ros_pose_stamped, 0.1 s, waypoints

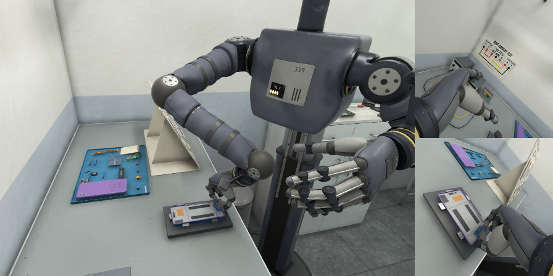R 342 -44 45, 0 -3 -100, -9 -99 3, 4, tips 17 33 106, 18 60 108, 6 44 74, -10 40 66, -21 39 60. L 471 201 358, 35 -88 -32, -93 -37 -1, 96, tips 15 12 123, 21 -106 124, 4 -106 125, -13 -107 122, -28 -104 102. Base. Camera 805 311 555, -67 -60 -45, -69 73 5
right_pose: {position: {x: 0.3417, y: -0.0435, z: 0.0445}, orientation: {x: 0.999, y: -0.047, z: -0.001, w: 0.017}}
right_gripper: {position: 0.0040}
right_thumb: {thumb_x: 0.0175, thumb_y: 0.0326, thumb_z: 0.1059}
right_index: {index_x: 0.0182, index_y: 0.0597, index_z: 0.1075}
right_middle: {middle_x: 0.0057, middle_y: 0.0436, middle_z: 0.0740}
right_ring: {ring_x: -0.0104, ring_y: 0.0402, ring_z: 0.0658}
right_little: {little_x: -0.0211, little_y: 0.0390, little_z: 0.0596}
left_pose: {position: {x: 0.4708, y: 0.2012, z: 0.3583}, orientation: {x: 0.672, y: -0.459, z: 0.484, w: 0.323}}
left_gripper: {position: 0.0960}
left_thumb: {thumb_x: 0.0151, thumb_y: 0.0120, thumb_z: 0.1231}
left_index: {index_x: 0.0211, index_y: -0.1056, index_z: 0.1242}
left_middle: {middle_x: 0.0040, middle_y: -0.1062, middle_z: 0.1253}
left_ring: {ring_x: -0.0126, ring_y: -0.1069, ring_z: 0.1215}
left_little: {little_x: -0.0281, little_y: -0.1044, little_z: 0.1022}
base: {forward: 0.0000, left: 0.0000, turn_left: 0.000}

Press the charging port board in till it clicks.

right_pose: {position: {x: 0.3423, y: -0.0424, z: 0.0385}, orientation: {x: 0.987, y: -0.161, z: -0.004, w: 0.018}}
right_gripper: {position: 0.0041}
right_thumb: {thumb_x: 0.0175, thumb_y: 0.0328, thumb_z: 0.1060}
right_index: {index_x: 0.0181, index_y: 0.0606, index_z: 0.1077}
right_middle: {middle_x: 0.0064, middle_y: 0.0437, middle_z: 0.0744}
right_ring: {ring_x: -0.0097, ring_y: 0.0403, ring_z: 0.0661}
right_little: {little_x: -0.0215, little_y: 0.0391, little_z: 0.0598}
left_pose: {position: {x: 0.4709, y: 0.2007, z: 0.3581}, orientation: {x: 0.672, y: -0.459, z: 0.484, w: 0.323}}
base: {forward: 0.0005, left: 0.0000, turn_left: 0.001}
